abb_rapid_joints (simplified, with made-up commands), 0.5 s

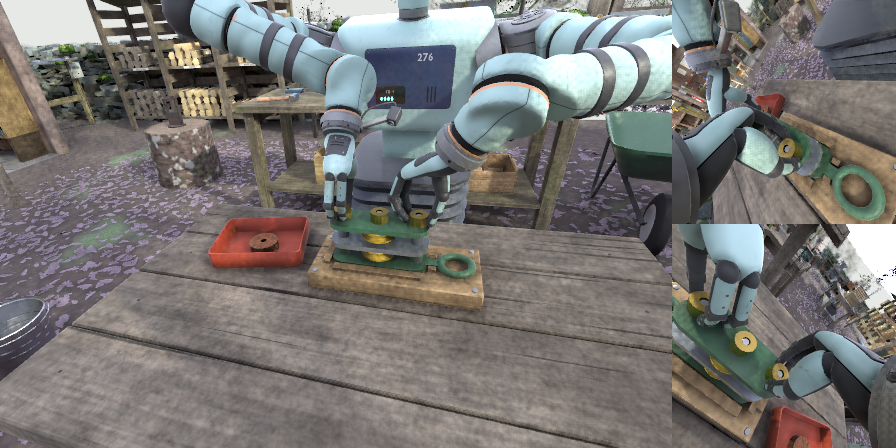R joints 112 49 -99 124 84 -88 135, 467 -60 121, 0 -1 -100, 100 -3 0, 23, tips 15 22 105, 18 58 105, 4 58 105. L joints 88 52 -73 95 142 -75 -37, 468 60 119, 0 1 -100, 35 94 0, 24, tips 11 -22 104, 19 -58 105, 3 -58 105. Torso joints 211. Base. Camera 932 79 377, -82 -27 -50, -28 96 -7
T_ROB_R: MoveAbsJ [112.1,49.0,-99.1,123.7,83.9,-87.6,134.7], v10, fine, tool0;
T_ROB_R: g_MoveTo 23.3;
T_ROB_R: Set_thumb [15.1,21.7,104.9];
T_ROB_R: Set_index [17.9,57.6,105.5];
T_ROB_R: Set_middle [3.6,57.6,104.8];
T_ROB_L: MoveAbsJ [87.8,52.5,-73.2,95.2,141.5,-75.4,-36.7], v10, fine, tool0;
T_ROB_L: g_MoveTo 23.5;
T_ROB_L: Set_thumb [11.2,-21.8,104.4];
T_ROB_L: Set_index [19.0,-58.2,105.4];
T_ROB_L: Set_middle [3.5,-57.7,105.0];
Set_torso [211.3];
Set_base [0.0,0.0,0.0];

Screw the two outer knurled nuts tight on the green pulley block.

T_ROB_R: MoveAbsJ [103.7,62.0,-94.5,120.8,81.5,-47.2,56.7], v150, fine, tool0;
T_ROB_R: g_MoveTo 31.6;
T_ROB_R: Set_thumb [13.4,17.5,104.8];
T_ROB_R: Set_index [17.9,61.4,105.4];
T_ROB_R: Set_middle [3.6,60.6,104.8];
T_ROB_L: MoveAbsJ [98.3,61.7,-88.2,119.5,84.5,-50.2,51.1], v200, fine, tool0;
T_ROB_L: g_MoveTo 29.3;
T_ROB_L: Set_thumb [12.7,-19.6,104.2];
T_ROB_L: Set_index [19.2,-61.9,105.3];
T_ROB_L: Set_middle [3.5,-60.2,105.0];
Set_torso [210.4];
Set_base [0.1,0.1,0.0];
